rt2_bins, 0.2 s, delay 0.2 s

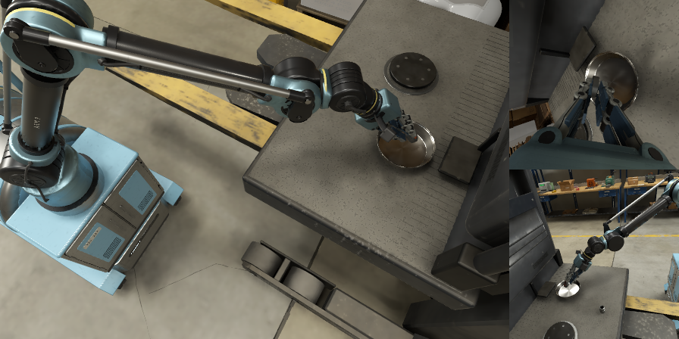R 1083 499 105, 61 36 -71, -61 -36 -71, 14. Camera 1011 -63 860, -24 35 -90, 87 48 -5

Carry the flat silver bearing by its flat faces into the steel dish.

0 131 129 119 128 128 128 255
